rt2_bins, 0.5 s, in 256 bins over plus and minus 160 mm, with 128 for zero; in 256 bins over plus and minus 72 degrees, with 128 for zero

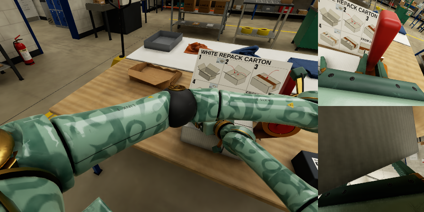R 624 194 118, 56 75 -33, -80 60 -1, 108. L 699 -20 248, 85 19 -49, 27 -96 9, 22. Base. Head 38 41. Camera 134 51 575, 60 46 -66, 61 -79 0

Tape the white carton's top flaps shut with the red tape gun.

0 128 128 128 128 128 128 5 126 136 127 128 128 128 255 128 128 128 128 128
